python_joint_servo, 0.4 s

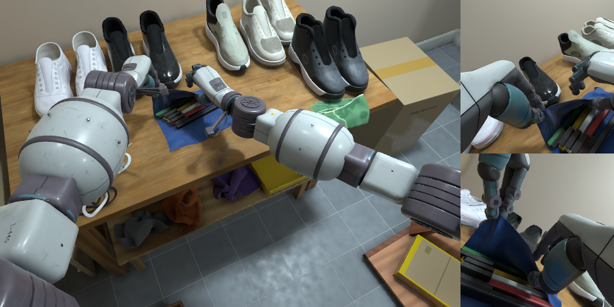R joints 56 7 -43 57 -44 -22 80, 976 5 812, 66 12 -74, 74 7 67, 22, tips 21 37 153, 30 79 154, 6 80 154. L joints 79 29 -74 59 62 -24 19, 973 128 864, 23 -25 -94, -92 27 -29, 0, tips 22 -52 154, 30 -67 156, 6 -60 154. Torso joints 520. Base. Camera 310 221 1495, 50 -25 -83, -43 -90 1
right.servo_j([0.970, 0.130, -0.743, 0.990, -0.772, -0.382, 1.388])
right.gripper.move(0.022)
right.move_thumb(0.021, 0.037, 0.153)
right.move_index(0.030, 0.079, 0.154)
right.move_middle(0.006, 0.080, 0.154)
left.servo_j([1.375, 0.502, -1.289, 1.028, 1.088, -0.425, 0.323])
left.gripper.move(0.000)
left.move_thumb(0.022, -0.052, 0.154)
left.move_index(0.030, -0.067, 0.156)
left.move_middle(0.006, -0.060, 0.154)
torso.move(0.520)
base.move(0.000, 0.000, 0.000)

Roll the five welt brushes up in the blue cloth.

right.servo_j([0.980, 0.174, -0.774, 0.998, -0.701, -0.311, 1.369])
right.gripper.move(0.019)
right.move_thumb(0.021, 0.040, 0.153)
right.move_index(0.030, 0.076, 0.154)
right.move_middle(0.006, 0.078, 0.154)
left.move_thumb(0.022, -0.067, 0.147)
left.move_index(0.029, -0.054, 0.151)
left.move_middle(0.006, -0.056, 0.152)
